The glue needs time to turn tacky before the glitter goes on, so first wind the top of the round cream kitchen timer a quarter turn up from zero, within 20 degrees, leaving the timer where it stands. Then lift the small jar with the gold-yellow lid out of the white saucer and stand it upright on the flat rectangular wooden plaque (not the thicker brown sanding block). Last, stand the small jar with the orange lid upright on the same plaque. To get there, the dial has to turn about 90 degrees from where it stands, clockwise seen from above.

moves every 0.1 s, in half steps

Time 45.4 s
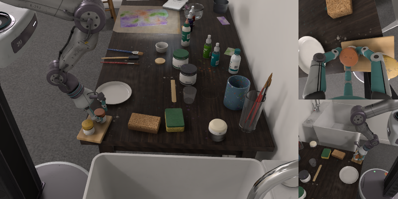C541 R454691448549587508432544442034t500477623i522513623m479512622e458594448

R500498498t500497500i503502500m497502500
R498496498t500494500i504503500m495503500
R498494498t500483500i514508500m485509501
R498490498t500476500i519511500m480511501
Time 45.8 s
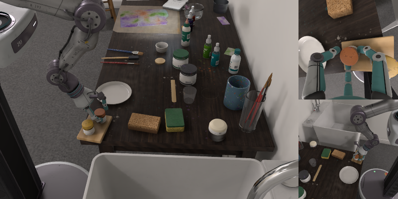C541 R454691448549587508432544442048t500470623i527516623m473516622e458594448

R494474497t500481500i515509500m485509501
R489452496
R493426497m497502500
R501406496
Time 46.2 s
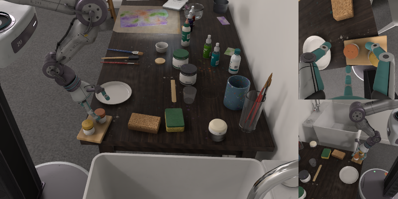C541 R452681448549587508432544442083t500451623i542524623m458524624e460587449

R516402499
R528410503
R530428504
R524446501
